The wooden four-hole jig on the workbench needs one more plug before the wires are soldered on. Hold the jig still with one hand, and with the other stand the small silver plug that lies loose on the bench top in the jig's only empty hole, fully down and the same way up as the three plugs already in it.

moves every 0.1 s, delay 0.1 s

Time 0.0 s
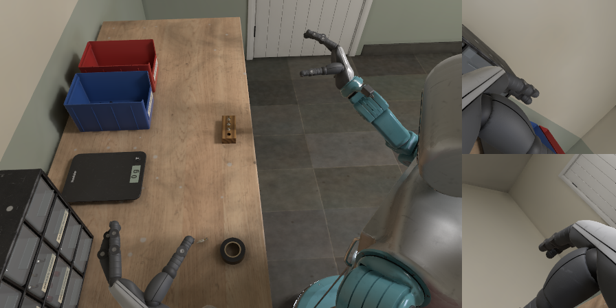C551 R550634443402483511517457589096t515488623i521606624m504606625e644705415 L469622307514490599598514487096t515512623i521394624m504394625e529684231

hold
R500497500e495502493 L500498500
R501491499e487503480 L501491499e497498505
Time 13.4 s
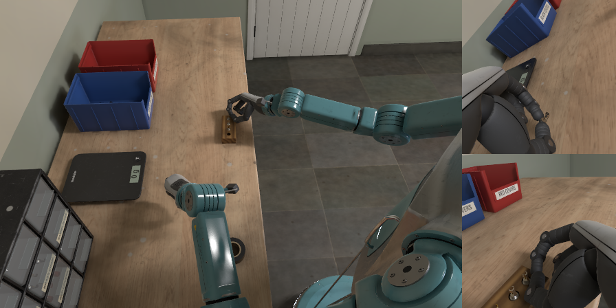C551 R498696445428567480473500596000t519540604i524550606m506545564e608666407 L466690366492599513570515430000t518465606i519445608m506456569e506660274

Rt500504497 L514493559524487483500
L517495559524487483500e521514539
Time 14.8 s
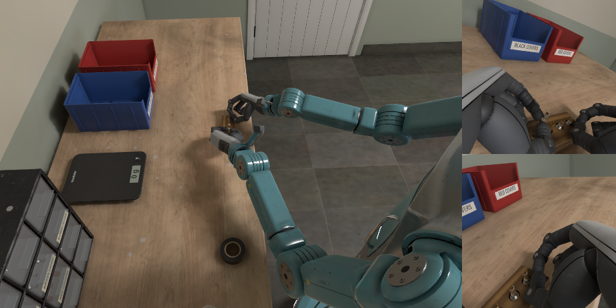C551 R498697444428567480472500596000t518540603i522551605m506545563e608666407 L497691427519547586598500479000t518465606i519445608m506456569e537674312

L500501501501500500500
Ri499499499 L499503501503500498500
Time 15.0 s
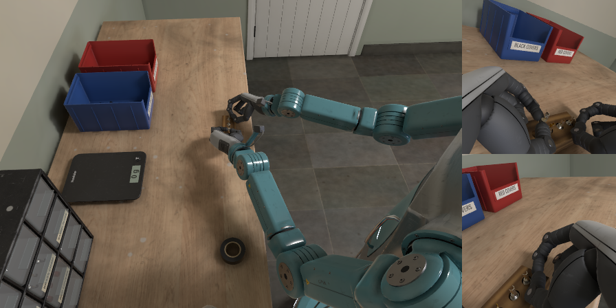C551 R498697444428567480472500596000t518540603i523551605m506545563e608666407 L497691427519547586598500479000t518465606i519445608m506456569e537674312

L498504501504500498500e496499498
L498505501503500499500e494499497
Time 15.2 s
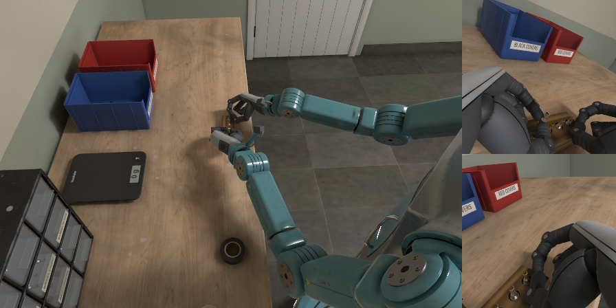C551 R498697444428567480472500596000t518540603i523550605m506545563e608666407 L497691427519545587598499479000t518465606i519445608m506456569e538674312

R500503500 L499505501
L500505500
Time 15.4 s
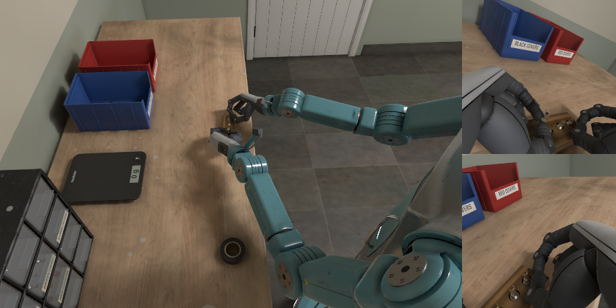C551 R498697444428567480472500596000t518540602i523551605m506545563e608666407 L496692427520543588598499479000t518465606i519445608m506456569e536674312

L500505500
L500505500
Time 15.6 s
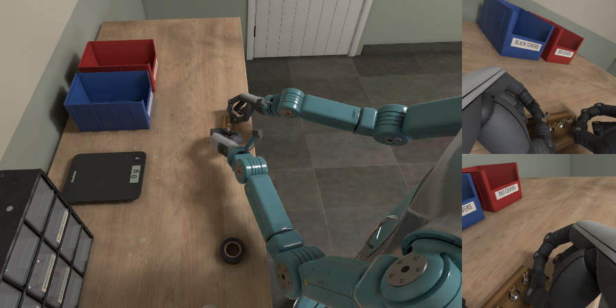C551 R498697444428567480472500596000t518540602i522551605m506545563e608666407 L496693427520542588598499479000t518465606i519445608m506456569e536674311

L499503501
Rt499502499 L500503501
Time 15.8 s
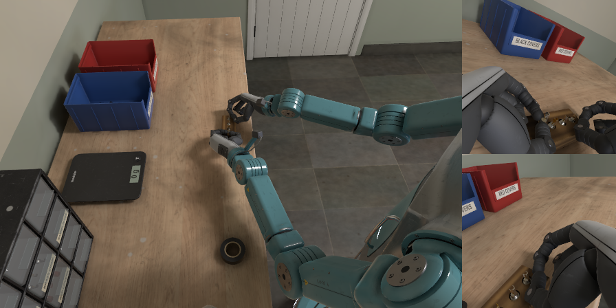C551 R498697444428567480472500596000t518540602i522551605m506545563e608666407 L496694427520542588598499479000t518465606i519445608m506456569e537674312

L500502500
L500502500
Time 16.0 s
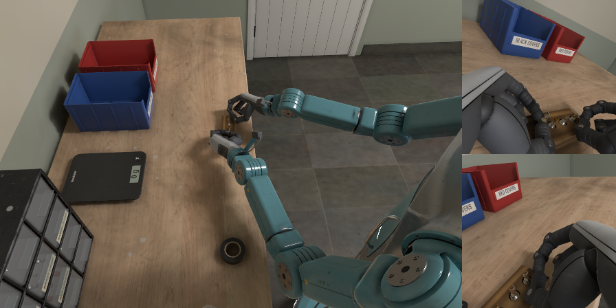C551 R498697444428567480472500596000t518540602i522551605m506545563e608666407 L496694427520542588598499479000t518465606i519445608m506456568e537674312

L500500501
hold
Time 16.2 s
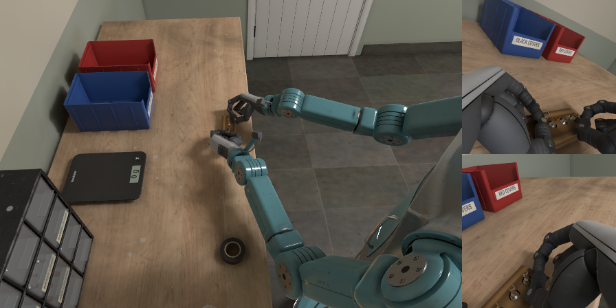C551 R498697444428567480472500596000t518540602i522551605m506545563e608666407 L496695427520542588598499479000t518465606i519445608m506456568e537674312

L500500501
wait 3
Lt500499500i500501500
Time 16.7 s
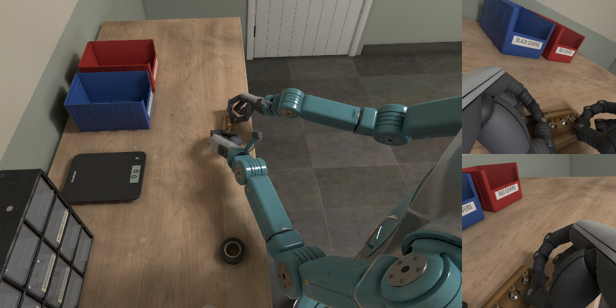C551 R498697444428567480472500596000t518540602i522551605m506545563e608666407 L496695427520542588598499479000t518465606i519445608m506456568e537674312

Lt500499500i500501500
Lt500501500i500499500
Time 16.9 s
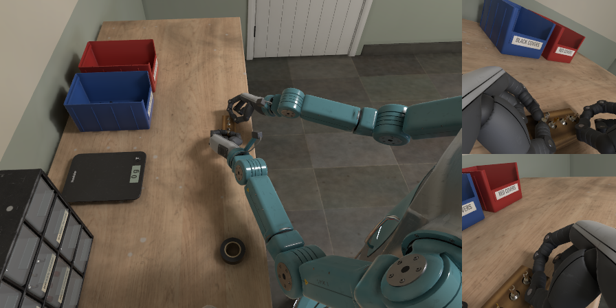C551 R498697444428567480472500596000t518540602i522551605m506545563e608666407 L496695427520542588598499479000t518465606i519445608m506456568e537674312

Lt500502500i500498500
Lt500503500i500497500
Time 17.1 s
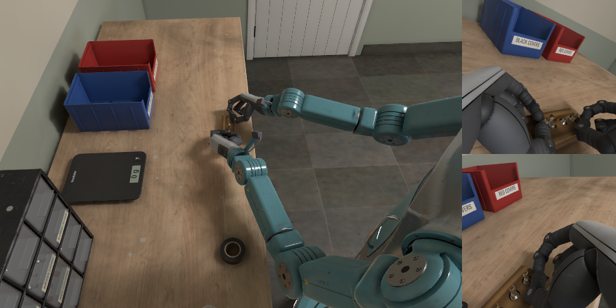C551 R498697444428567480472500596000t518540602i522551605m506545563e608666407 L496695427520542588598499479000t518465606i519445608m506456568e537674312

Lt500504500i500496500
Lt500502500
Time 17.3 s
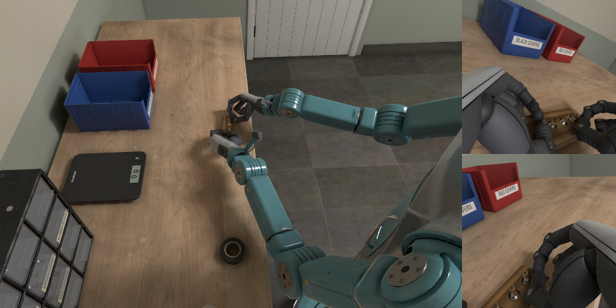C551 R498697444428567480472500596000t518540602i522551605m506545563e608666407 L496695427520542588598499479003t518467606i519443608m506456568e537674312

Lt500500499
Lt500499500
hold
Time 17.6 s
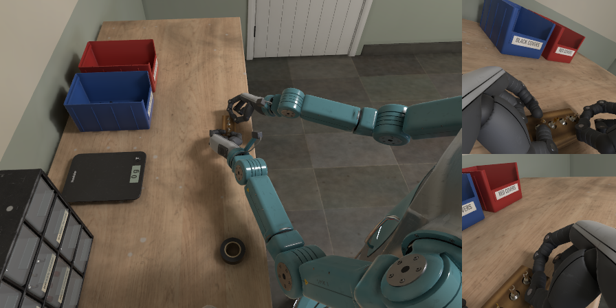C551 R498697444428567480472500596000t518540602i522551605m506545563e608666407 L496695427520542588598499479005t518468606i519441608m506456568e537674312

hold
L500498500
R501501500 L500495500
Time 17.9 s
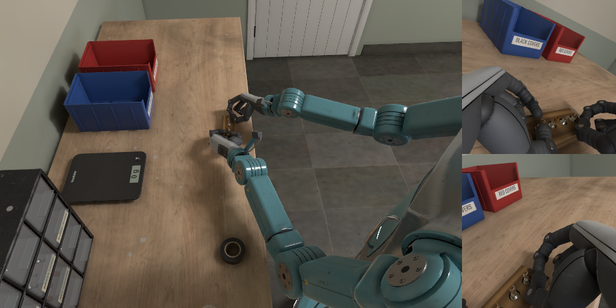C551 R498697444428567480472500596000t518540602i522551605m506545563e608666407 L496694427520542588598499479004t518468606i519441608m506456568e537674312

R501498500 L500491500i499498500m500500502
R501492500t499501499 L500487500t500502500i499496500m500500504
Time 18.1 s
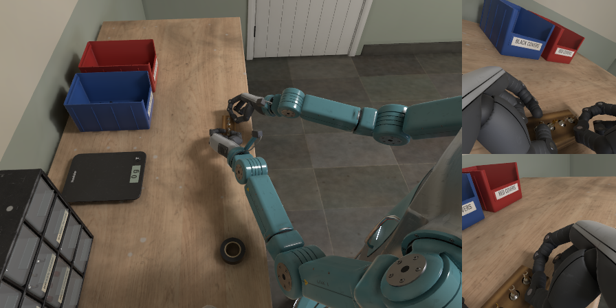C551 R498697444429567480472500596000t518540602i522551605m506545563e608666407 L496693427520542588598499479004t518468606i519441608m506456568e536674312

R502483500t499496501i499504501m500499502 L501481498t499507500i498491500m500500504
R506475498t499488501i498515503m500500506 L502476494t499509501i498491500m500500503
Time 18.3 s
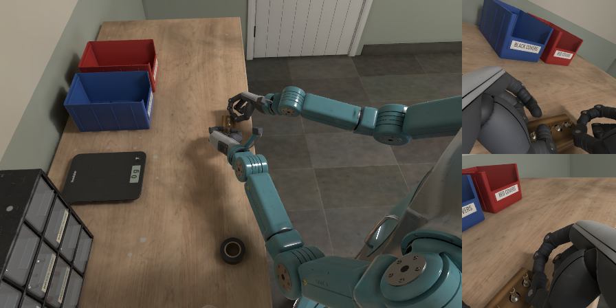C551 R498695444429567480473500596000t517540602i522551605m506545563e608666407 L496691427520542588598499479005t518468606i518439608m506456570e536674311

R515468495t498481504i497523504m500499510e516502511 L504470485m500500502e492503485
R523464492t499484502i497519502m500499509e523503514 L506466477t500503500e483502475
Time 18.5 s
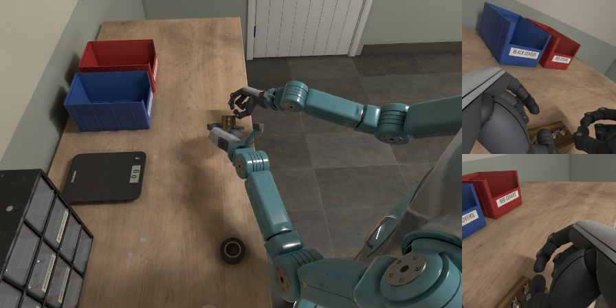C551 R499690444428567480473500596000t517536603i522556606m506544565e610666408 L497686426520542588598499479014t517473606i517433608m506456572e535674310

R527466491t500490502m500500505 L508469472m500500501e477500470
R527471490t500497501i498502500m500500502 L509475472e481499472
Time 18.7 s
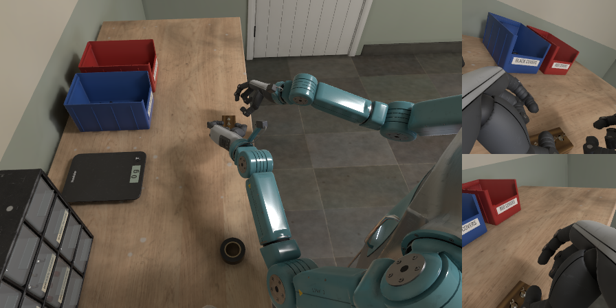C551 R505680442428567480473499596021t516522605i519573608m506543573e615667411 L498677420520543588598499479018t517476607i517430608m506456573e532675305

R523480492t500500501i498499500 L507482477
R517486495t500501500 L505488483
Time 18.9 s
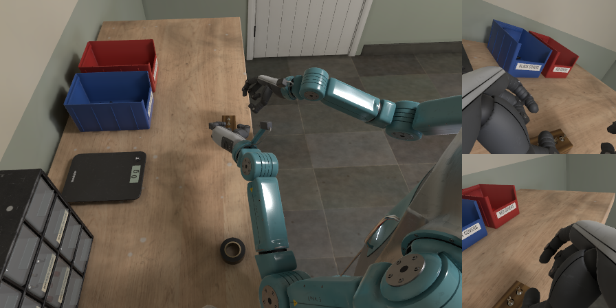C551 R511675440428567480473499596023t516520606i518574608m506544574e619668413 L500672414519543588598499479018t517476607i517430608m506456574e528675299

R509493497i499498500 L503495491
Rt501502500
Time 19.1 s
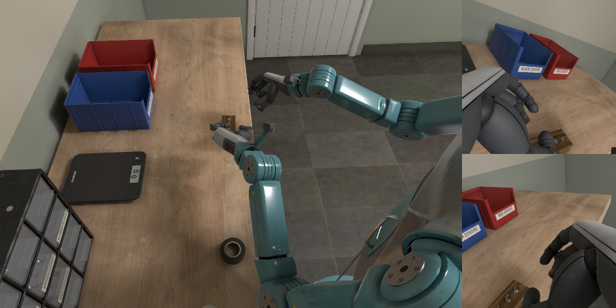C551 R514672439428567480473499596022t516521606i517573608m506544574e622668413 L501670411520543588598499479018t517476607i517430608m506456574e527675296

hold
hold
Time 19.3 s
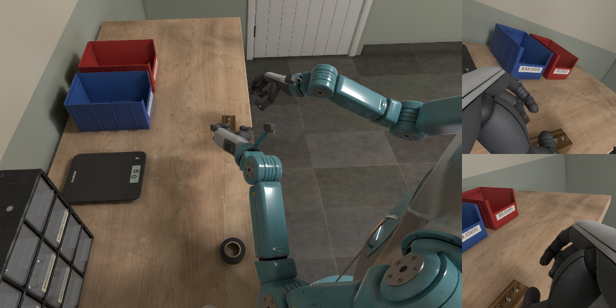C551 R514672439428567480473500596021t516522606i517572608m506544574e623668414 L501670410520542588598499479018t517476607i517430608m506456574e527675295

Ri500499499
hold
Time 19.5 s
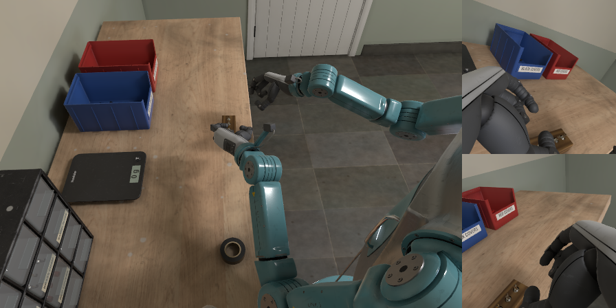C551 R514672439428567480473500596020t517523606i517572608m506544574e623668414 L501670410520542588598499479018t517476607i517430608m506456574e527675295

Rt500501500
Ri500499500
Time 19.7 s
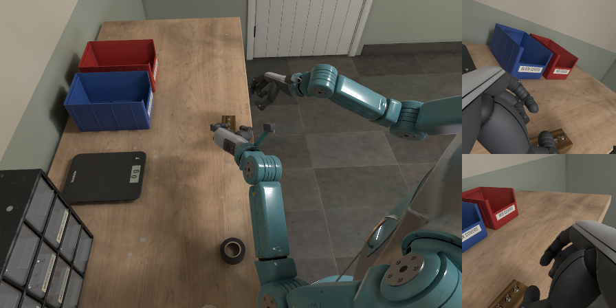C551 R514672439429567480473500596019t517523606i517571607m506544574e623668414 L501670410520542588598499479018t517476607i517430608m506456574e527675295

hold
hold
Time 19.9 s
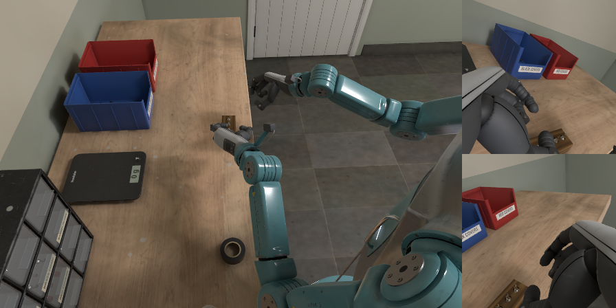C551 R514672439429567480473500596018t517524606i517570607m506544574e623668414 L501670410520542588598499479018t517476607i517430608m506456574e527675295

done
